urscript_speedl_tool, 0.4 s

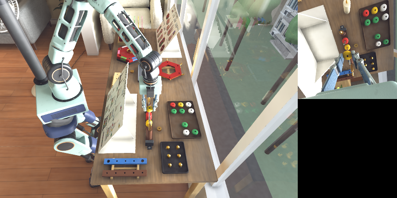R 18 725 580, 1 100 0, 100 -1 3, 32. Base. Camera 921, 2 75 66, 100 -2 0

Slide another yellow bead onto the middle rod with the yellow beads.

speedl(in_tool([0.000, -0.002, 0.173, 0.02, 0.01, 0.00]), a=5)
rq_move(220)
set_base([0.000, 0.000, 0.000])
